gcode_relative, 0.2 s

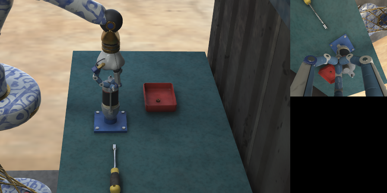R 511 92 187, 0 0 -100, -79 62 0, 5, tips 0 -11 132, 9 5 132, -9 5 132. Base. Camera 1089 -1169 1113, -28 77 -57, 93 36 4

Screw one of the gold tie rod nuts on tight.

G91 G1 X-1.1 Y0.8 Z-2.7 A0.0 B0.0 C0.0 S0.0
